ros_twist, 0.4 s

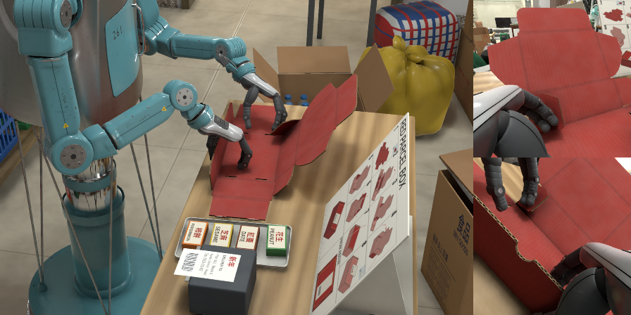R 401 -74 17, 2 0 -100, 99 15 2, 42, tips 15 19 124, 21 76 125, 4 76 125. L 459 71 45, 3 -64 -77, -100 -5 0, 52, tips 15 -13 124, 21 -79 125, 4 -80 125. Base. Camera 711 -1530 1020, -16 82 -55, 98 19 0

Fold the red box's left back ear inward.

right_twist: {linear: {x: 0.000, y: 0.000, z: 0.000}, angular: {x: 0.00, y: 0.00, z: 0.00}}
right_gripper: {position: 0.038}
right_thumb: {thumb_x: 0.000, thumb_y: 0.000, thumb_z: 0.000}
right_index: {index_x: 0.002, index_y: 0.000, index_z: 0.000}
right_middle: {middle_x: 0.000, middle_y: 0.000, middle_z: 0.000}
left_twist: {linear: {x: -0.053, y: 0.106, z: -0.010}, angular: {x: 0.00, y: 0.00, z: 0.00}}
left_gripper: {position: 0.052}
left_thumb: {thumb_x: 0.000, thumb_y: 0.000, thumb_z: 0.000}
left_index: {index_x: 0.000, index_y: -0.003, index_z: -0.001}
left_middle: {middle_x: 0.000, middle_y: 0.000, middle_z: 0.000}
cmd_vel: {linear: {x: 0.000, y: 0.000}, angular: {z: 0.000}}
